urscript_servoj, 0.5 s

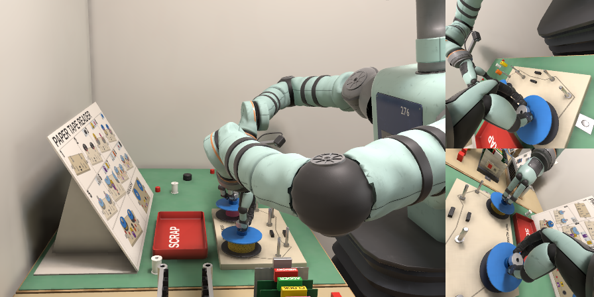R joints 51 79 -51 134 80 -59 37, 409 -185 75, 0 -2 -100, 66 75 -2, 19, tips 11 24 104, 18 55 105, 3 55 105. L joints 80 42 -70 104 120 -69 -22, 408 -13 76, 1 1 -100, 36 93 1, 14, tips 17 -28 103, 19 -53 104, 2 -56 105. Torso joints 205. Base. Camera 531 802 438, -9 -97 -25, -100 8 3
servoj([0.8825, 1.3854, -0.8885, 2.3316, 1.4010, -1.0254, 0.6489]) # right
rq_move(196) # right
set_thumb([0.011, 0.024, 0.104]) # right
set_index([0.018, 0.055, 0.105]) # right
set_middle([0.003, 0.055, 0.105]) # right
servoj([1.3909, 0.7288, -1.2250, 1.8069, 2.0925, -1.2041, -0.3796]) # left
rq_move(210) # left
set_thumb([0.017, -0.028, 0.103]) # left
set_index([0.019, -0.053, 0.104]) # left
set_middle([0.002, -0.056, 0.105]) # left
set_torso([0.205])
set_base([0.000, 0.000, 0.0000])

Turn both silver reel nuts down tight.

servoj([0.8672, 1.3453, -0.8805, 2.4185, 1.2045, -1.2298, 1.1664]) # right
rq_move(184) # right
set_thumb([0.011, 0.023, 0.104]) # right
set_index([0.019, 0.058, 0.105]) # right
set_middle([0.003, 0.058, 0.105]) # right
servoj([1.4060, 0.6523, -1.2022, 1.6727, 2.3164, -1.4197, -0.6540]) # left
rq_move(199) # left
set_thumb([0.016, -0.025, 0.103]) # left
set_index([0.021, -0.055, 0.104]) # left
set_middle([0.003, -0.058, 0.105]) # left
set_base([0.000, 0.000, -0.0001])
